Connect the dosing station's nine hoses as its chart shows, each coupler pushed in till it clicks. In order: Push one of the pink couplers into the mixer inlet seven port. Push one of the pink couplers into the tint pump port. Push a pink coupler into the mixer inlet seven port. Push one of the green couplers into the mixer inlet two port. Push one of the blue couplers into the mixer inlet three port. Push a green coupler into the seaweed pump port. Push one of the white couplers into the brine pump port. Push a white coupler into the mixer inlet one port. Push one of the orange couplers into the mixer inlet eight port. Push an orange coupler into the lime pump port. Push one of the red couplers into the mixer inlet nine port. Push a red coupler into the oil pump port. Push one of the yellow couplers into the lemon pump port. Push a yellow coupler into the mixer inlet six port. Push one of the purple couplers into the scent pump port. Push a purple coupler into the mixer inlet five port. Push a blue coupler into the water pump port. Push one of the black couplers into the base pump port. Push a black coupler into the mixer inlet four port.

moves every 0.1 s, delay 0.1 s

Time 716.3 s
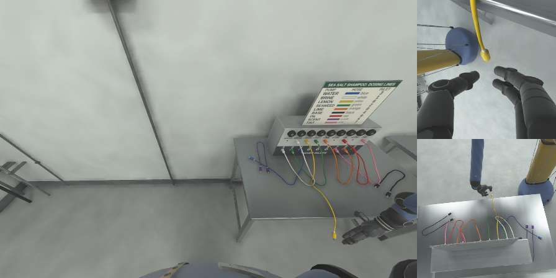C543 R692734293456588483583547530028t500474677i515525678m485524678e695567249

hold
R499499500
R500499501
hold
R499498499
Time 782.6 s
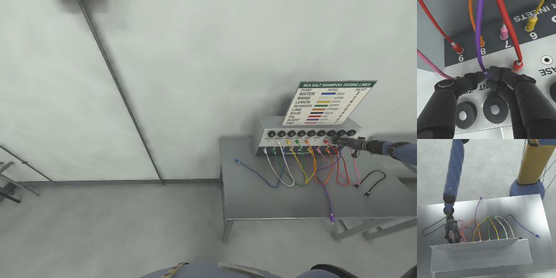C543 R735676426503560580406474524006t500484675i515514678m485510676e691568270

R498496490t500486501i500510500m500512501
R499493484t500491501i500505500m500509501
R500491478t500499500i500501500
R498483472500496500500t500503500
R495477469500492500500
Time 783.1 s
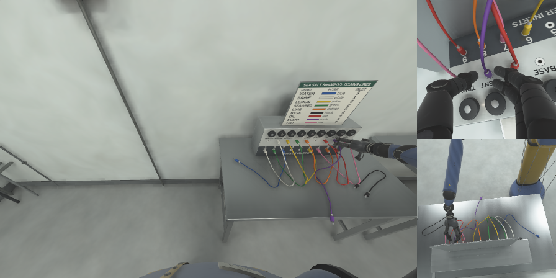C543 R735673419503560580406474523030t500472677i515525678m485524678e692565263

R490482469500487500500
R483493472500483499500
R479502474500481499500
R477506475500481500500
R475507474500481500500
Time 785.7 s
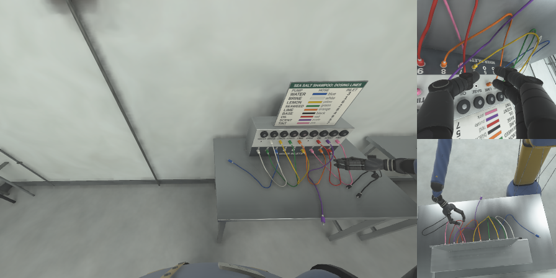C543 R707676383446560559418478447027t500474676i515525678m485524678e695561248

B502466500
B501468500
B501471500
B501475501
B501480500
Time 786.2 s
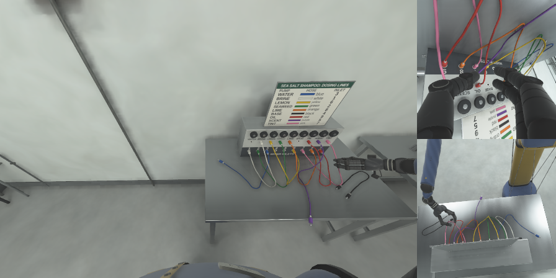C543 R706676383446560559418478447027t500474676i515525678m485524678e696561248

B501486500
B501492500
hold
hold
hold
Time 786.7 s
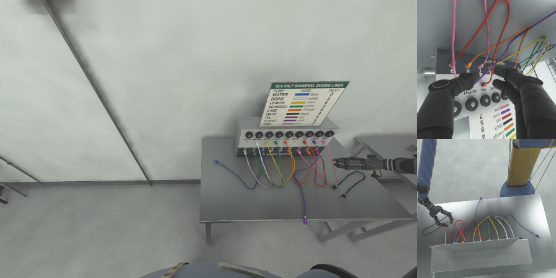C543 R706676383446560559418478447027t500474676i515525678m485524678e695561247

hold
hold
R499498498500496500500
R497498497500491500500
R491500492501487499500
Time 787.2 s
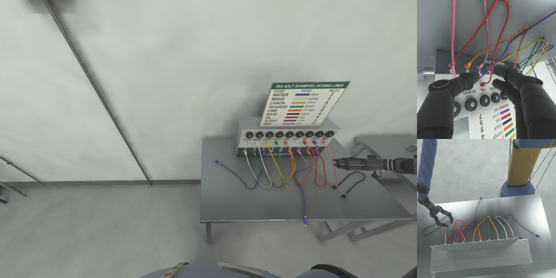C543 R707676383444560558419478445027t500474676i515525678m485524678e695561249

R486503486501483499500
R482503482501482499500
R480503481500482500500
R478504479500481500500
R478505478500481500500
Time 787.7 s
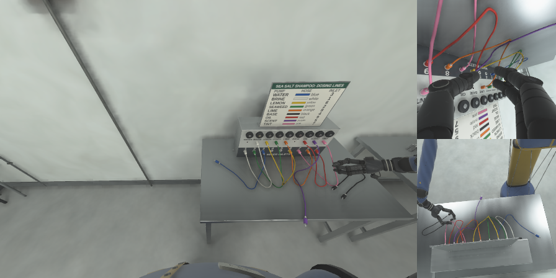C543 R699678375431560540438480424027t500474676i515525678m485524678e694562257

R477505477500481500500
R476505477500481499500
R475505476500481499500
R475506475500481500500e488502541
R474506474500481501500e486506542
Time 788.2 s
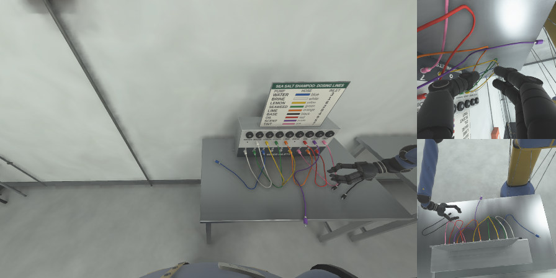C543 R687683363422560516467482408027t500474676i515525678m485524678e691559269

R472507474500481501500e486504541
R472507473500481500500e487503538
R471508472500480500500e485504539
R471508470500480500500e487501536
R470508471500481501500
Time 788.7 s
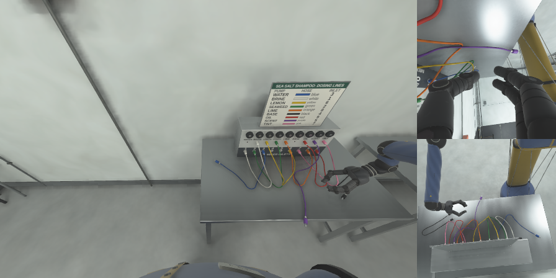C543 R672687347421560488503484401027t500474676i515525678m485524678e687560283

R470508471500481501500
R470508472500481500500e488501528
R471507471500481500500e490504523
R471508471500481501500e489504523
R471508472500481501500
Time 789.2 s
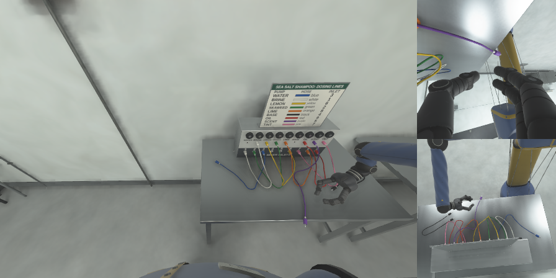C543 R658693334428560465532485407027t500474676i515525678m485524678e685560288

R472506473500481500500
R473507474500481500500
R474509476500482501500
R477512479500482501500
R481514483500483500500
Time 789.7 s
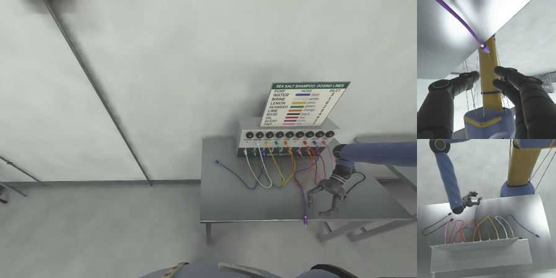C543 R644697319443559443562486423027t500474676i515525678m485524678e681558297

R488514490500486500500
R495512496500490500500
R499506499501494500500
R499501499
hold
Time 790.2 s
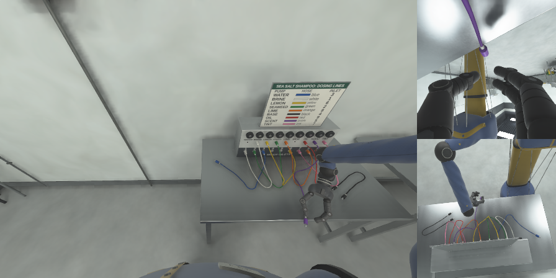C543 R640704315457559432578487439027t500474676i515525678m485524678e675561308

hold
hold
hold
R500499499
R500499499
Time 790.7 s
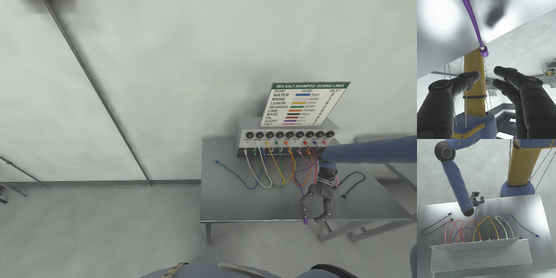C543 R639704315457559432579487439027t500474676i515525678m485524678e675561308

hold
hold
R499505499501501499500t500502500i500497500m500498500
R499513499503501499500t500504499i500497499e502514494
R499518499504501498500t500502500i500498500e504519491
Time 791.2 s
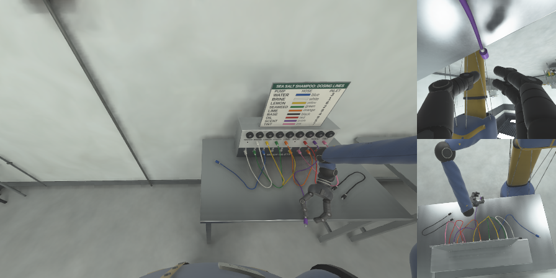C543 R640707315457560433578487439026t500475676i515523678m485524678e675561308

R499520499505502498500t500505498i500497499m500497499e505518490
R498518500504502498500t500499500i500501500m500501500e503518492
R498515499503501499500t500503499i500497499m500497499
R498510499t500506499i500495499m500495499
R499506499t500508498i500494499m500494499
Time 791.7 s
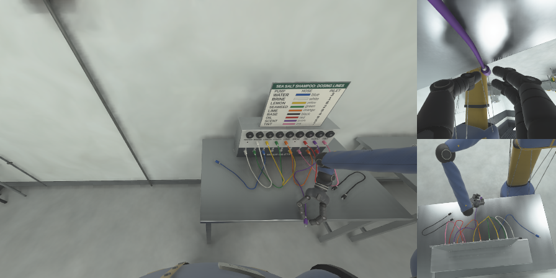C543 R639717315457565437577489437019t500479675i515521677m485521677e677570303

Rt500496501i500502501m500502501
Rt500493502i500505501
Rt500495502i500503501m500499501
R499499499t500498501m500497501
Ri500501500
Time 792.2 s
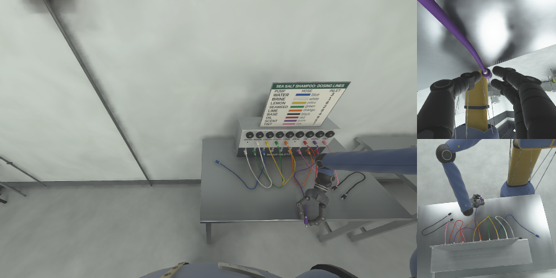C543 R640718315457565438576489436020t500477676i515522678m485519678e677571303

Ri500501500m500496500
Rm500495500
Rm500495500
Rm500495500
Rm500495500
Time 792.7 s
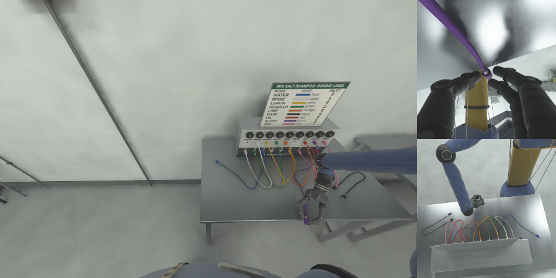C543 R640718315457565438576490436017t500478676i515522678m485513678e677571303

Rm500495500
Rt500504499i500497499m500497498
Rt500515495i500489497m500490495
Rt500524490i500482494m500484492
Rt500517493i500487496m500488495
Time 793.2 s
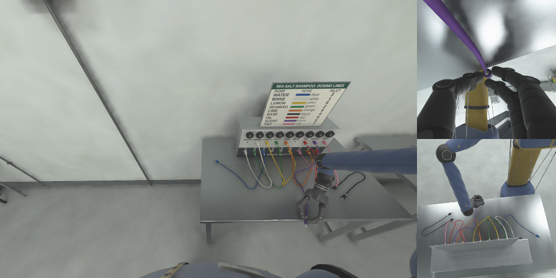C543 R640718315457565438576490436004t500485674i515518677m485504675e677571303

Rt500507497i500488496m500497499
Rt500503499i500489496m500501501
Rt500504499i500488496m500500501
R499497499t500506498m500499500
R499494499t500507497m500498499
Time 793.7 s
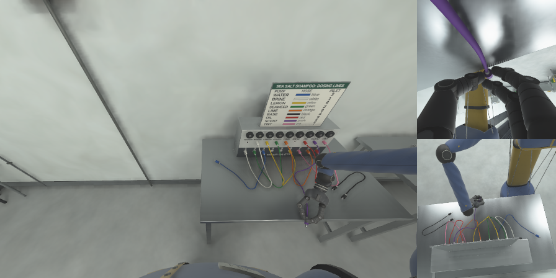C543 R640718315457565438576489436001t500486674i515519677m485500674e677571303

R499489499t500509497i500488496m500497499
R499481499
R499476499i500487496m500497499
R499478498t500510496i500485495m500496498
R499482498t500512495i500484494m500495498
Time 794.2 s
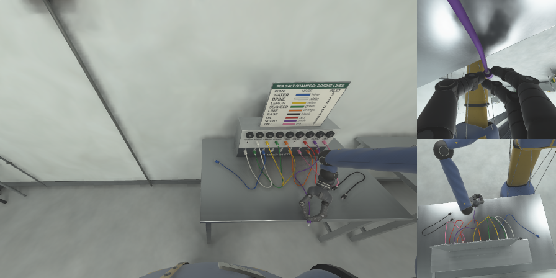C543 R640709315457566438576490436000t500486675i515519678m485499674e680566298

R499489499t500513494i500483493m500494497
Rt500514494i500482493m500493497
hold
Rt500515494i500481493
Rt500515493m500493496
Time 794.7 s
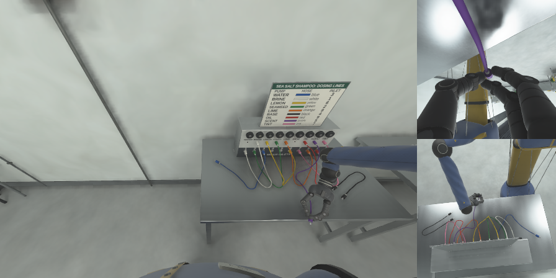C543 R640707315457565438576489436000t500487675i515518678m485498674e681565297

Rt500516493i500480492m500492496
Ri500479492
R499499498t500517492i500479491
Ri500478491m500491496
Rt500518492
R499498499t500519491m500491495
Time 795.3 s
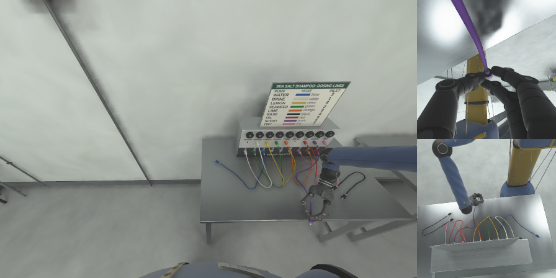C543 R640707315457565438576489436000t500487675i515518678m485497674e681565297

Ri500477490m500490494
R497497498500503499500t500520490i500476490
R494497497500507499500m500489494
R491496496500511500500t500521490i500475489
R488494496499515500500
R488492497499518500500
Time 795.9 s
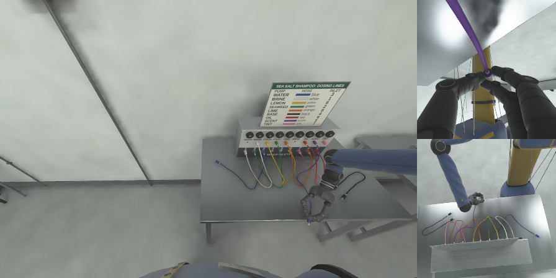C543 R637706314450565443568488428000t500487675i515518678m485496674e683565292

R487491500499519500500
R488490501499520500500e514505462
R489489503499520500500
R490489503500520500500
R489489505500519500500
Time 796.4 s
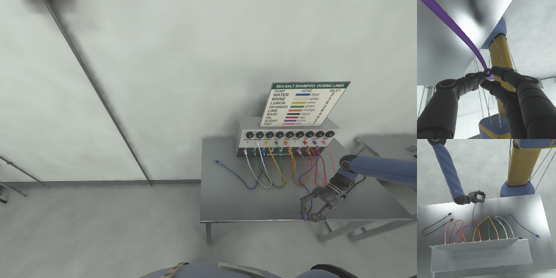C543 R630701317433564464536486408000t500487675i515518678m485496674e692565268

R490488505499520501500
R490488506499520501500
R490488506500520501500
R490488507500520501500
R491488507500520501500
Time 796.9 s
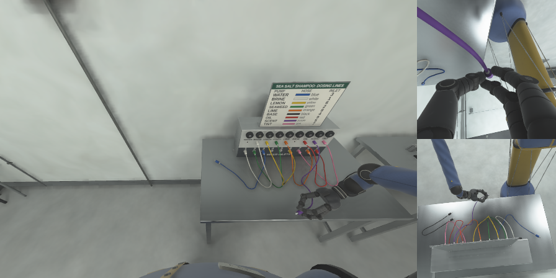C543 R625695321423563488502483401000t500487675i515518678m485496674e695561248

R492487508500520501500
R493488509499520501500
R493489510500519501500
R494489511500519501500
R495490512500520501500
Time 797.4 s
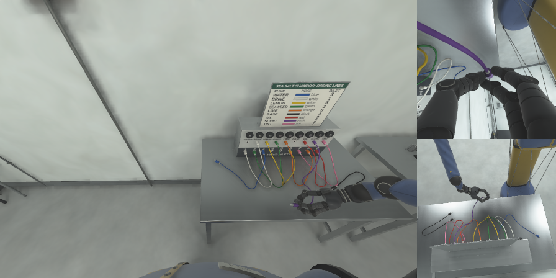C543 R622690327423562511471481406000t500487675i515518678m485496674e696558235

R496490513500520501500e499498476
R497490513500520501500
R498490515500520501500
R499492515500520501500
R499492517500520501500
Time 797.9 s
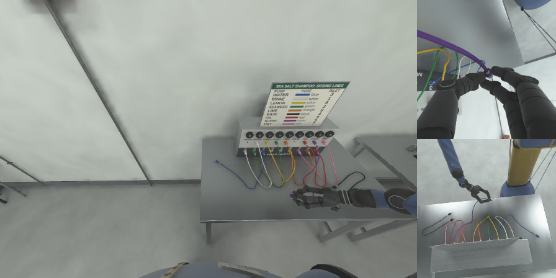C543 R621685336430561537441479422000t500487675i515518678m485496674e696556223

R501492518501520501500
R502492519501519501500
R502493520500519501500
R503494522500520501500
R503495524501520501500
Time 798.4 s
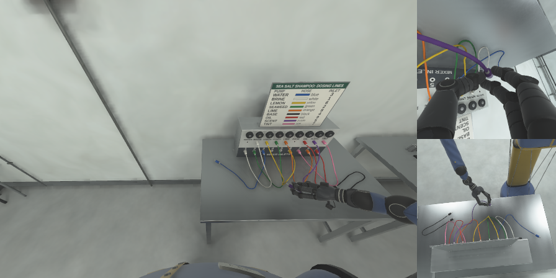C543 R623682349448560561416477451000t500487675i515518678m485496674e696556220

R504496525501519500500
R504497527501519500500
R505499531501520501500
R506501535501520501500
R508504538501519500500
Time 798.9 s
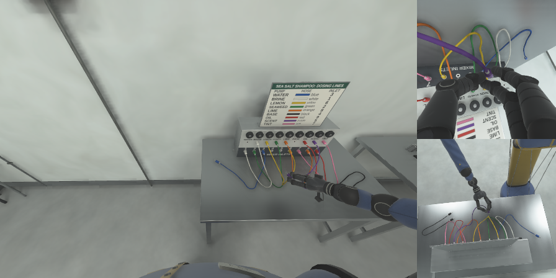C543 R627681364468559574405475480000t500487675i515518678m485496674e696558228

R510508541501517500500t500520491i500474488
R510510543501516500500
R511511544501515500500
R511512542500513500500
R510513540500511500500
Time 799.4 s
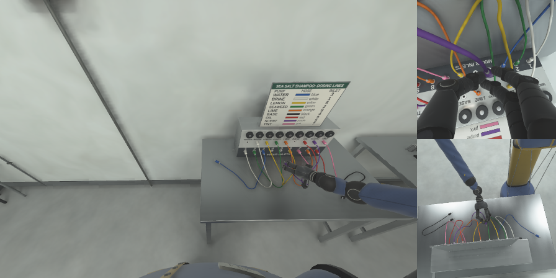C543 R634688389492558581404473509000t500487675i515518678m485496674e695564255

R510513538501509499500e491509542
R510513536501507499500e490508540
R510513533e490508535
R510514528t500523488i500477491
R511512524500501499500
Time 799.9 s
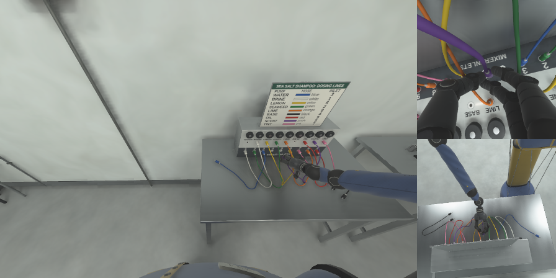C543 R640695406499557582405473518000t500487675i515518678m485496674e691568270

R512511521
R510509516
R509507511
R505503506
R502500502
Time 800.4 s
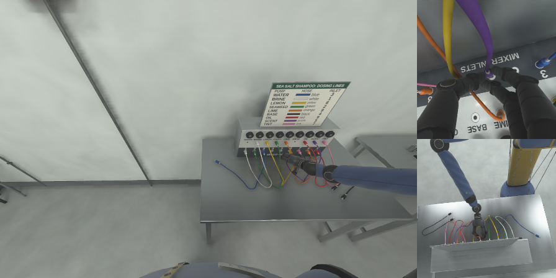C543 R646701416500558582405473519000t500488675i515519679m485497674e688572279

hold
hold
hold
hold
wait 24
R498499501
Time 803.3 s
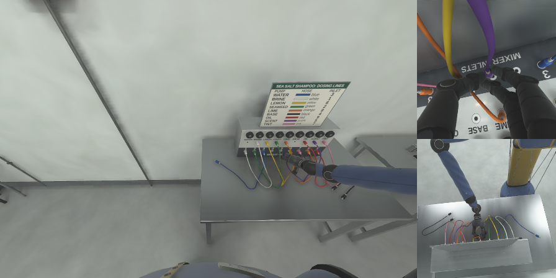C543 R647701416500558582405474519000t500488675i515519679m485497674e688572280

R498499503
R497499504500499500500
R497498504
R497498504
R498498504501499500500
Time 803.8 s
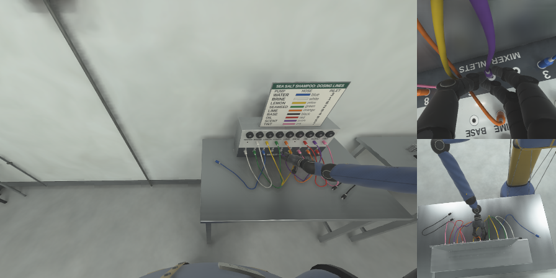C543 R646701418500558582405474518000t500488675i515519679m485497674e687572281

R498498504
R498498504
R497499504
R498499504
R499498504
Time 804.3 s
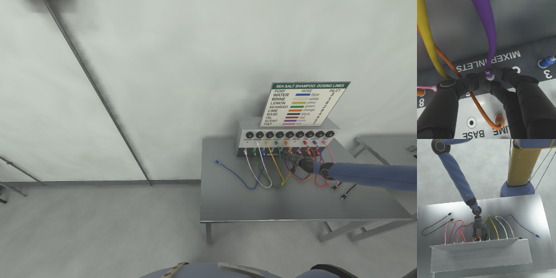C543 R645702421499557582405473517000t500488675i515519679m485497674e686573283

R500497504
R500498504
R499498503e497499508
R499498503
R499498504
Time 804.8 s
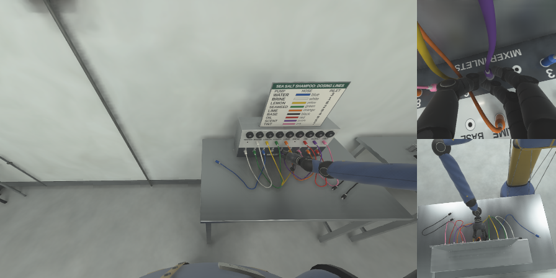C543 R645701423499557582405473517000t500488675i515519679m485497674e685572285

R499499505
R499498505
R499498505
hold
R499498503
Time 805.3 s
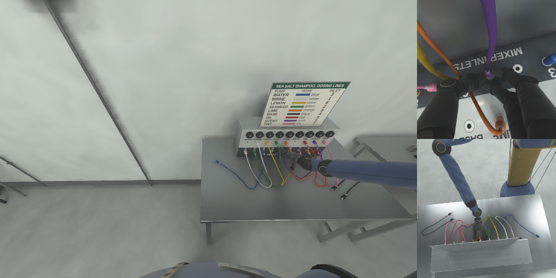C543 R645701424499557582405473517000t500488675i515519679m485497674e685573287

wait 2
Rt500521489
R500499500t500513493i500483493m500498497
R501499499t500499499i500495497m500514502
R501499498t500490501i500502499m500520503
R500499497500500500500t500488502m500522504
R498499496499501500500t500489502i500502500
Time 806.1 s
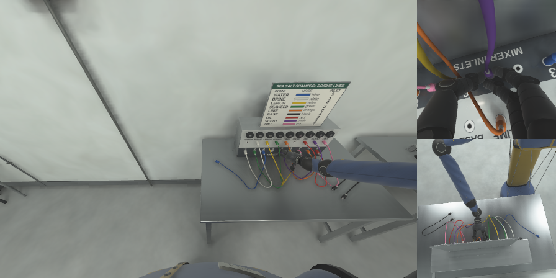C543 R646701424499557582405473517006t500485675i515520678m485507676e685573286

R497498496499502500500t500492502m500510502
R496498496499502500500m500503501
R496498496498502500500i500499500m500501500
R496498497498503500500
R497498497
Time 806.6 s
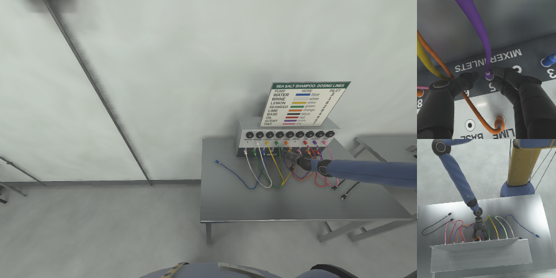C543 R645702422502559581406474521025t500474677i515522678m485522678e685572286

R497498498499501500500t500500501
Rt500501500
Rt500502500
Rt500507499i500495500m500495500
Rt500507499
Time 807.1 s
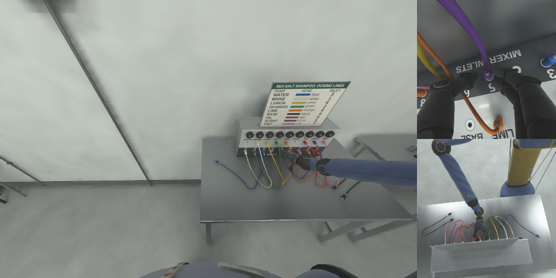C543 R644702422504560580406474524025t500474677i515522678m485522678e685572286

Rt500507499i500495500m500495500
Rt500506500i500495500m500495500
Rt500505500i500495500m500495500
Rt500505500i500495500m500495500
Rt500505500i500495500m500495500
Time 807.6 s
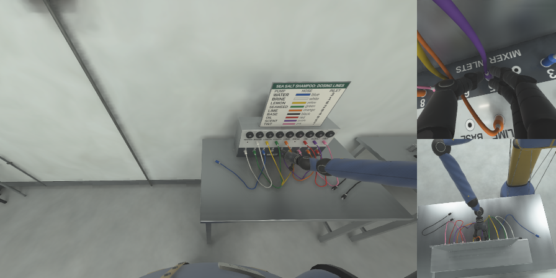C543 R644702422504560580406474524007t500484677i515514678m485514678e685572286

Rt500506497i500496498m500495498
Rt500507497i500495498m500494498
Ri500495498
R499499500
R499499502
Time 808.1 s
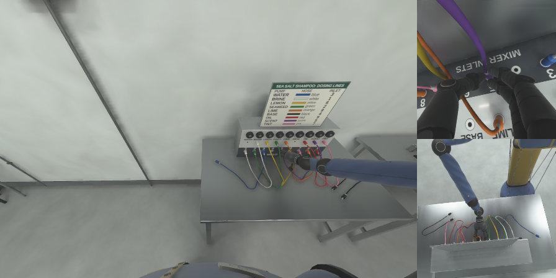C543 R644701422504560580406474524002t500487676i515512678m485512678e685572286

R499499504
R499499505
R499499507
R499499508
R499499509
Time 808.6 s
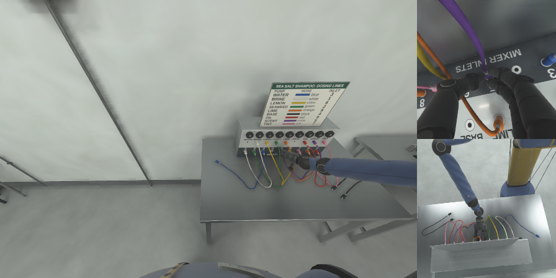C543 R644701423503560580406474524002t500487676i515511678m485512678e685572287

R499499510
R499499511
hold
hold
R499500505i500497499
R499500503t500501500i500502500m500501500
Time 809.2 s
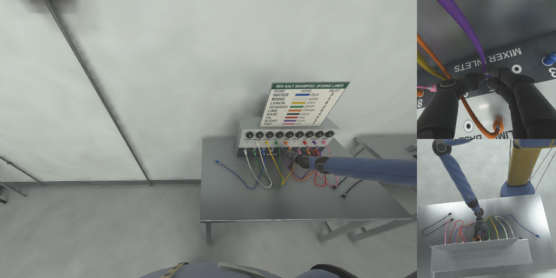C543 R644701425503561579406474524002t500486676i515511677m485512678e685572288

R499500501t500493500i500509500m500508500
R499499500t500488501i500513501m500512500
R499499498t500487501i500513501m500511500
R499498495t500490500
R499497492t500493500i500503500m500504500
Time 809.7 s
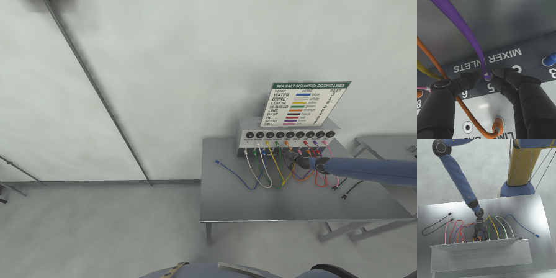C543 R644702423504560580406474524027t500474676i515524678m485523678e685572286

R499496489
R500495485e504497491
R500493480t500499500e506496486
R500488471500498501500e510492476
R498483463500497501500t500501500e513489466
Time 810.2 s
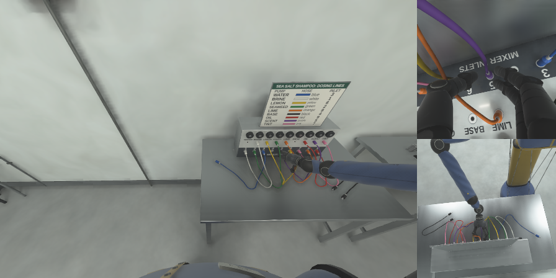C543 R644700415503560580406474524031t500471676i515525678m485525678e687571282

R494477460501495500500t500501501e513489462
R487472462501494500500
R477466471500493501500t500502500
R469462480500492501500
R464461487500491500500
